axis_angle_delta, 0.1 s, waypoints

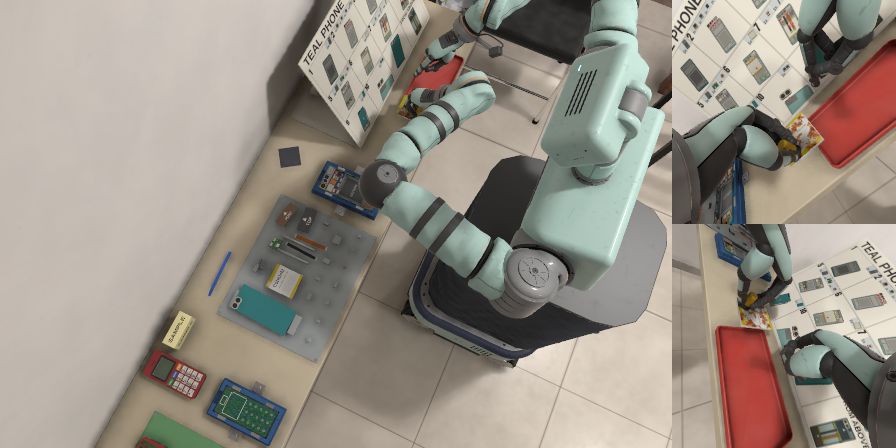R 417 -237 69, 0 0 -100, 78 62 0, 0, tips 27 68 75, 18 89 104, 5 34 54. L 405 -115 62, -1 0 -100, -100 -1 1, 5, tips 12 -30 105, 21 -47 105, 5 -48 105. Base. Camera 300 548 1257, 13 -26 -96, -90 -44 0

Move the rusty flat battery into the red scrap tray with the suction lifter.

right position: 0.0 -0.2 -0.1; rotation: 0.88 0.37 -0.29 0.2; thumb: 0.0 0.0 -0.1; index: 0.0 -0.1 0.0; middle: 0.0 0.1 0.1
left position: 0.0 -0.2 0.0; rotation: 1.00 0.02 -0.06 0.2; gripper: 0.0; thumb: 0.3 -1.8 -0.7; index: -0.3 1.2 -0.5; middle: 0.0 0.7 -0.3
base: 0.0 -0.1 0.0
